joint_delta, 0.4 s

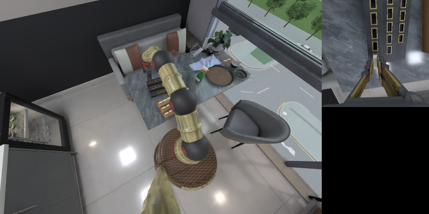R joints -4 53 20 57 0 50 -87, 785 52 127, 0 -1 -100, -100 -2 0, 11. Torso joints 255. Base. Camera 40 173 1017, 41 -14 -90, -31 -95 0

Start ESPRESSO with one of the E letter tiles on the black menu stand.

R500511503495500490500497
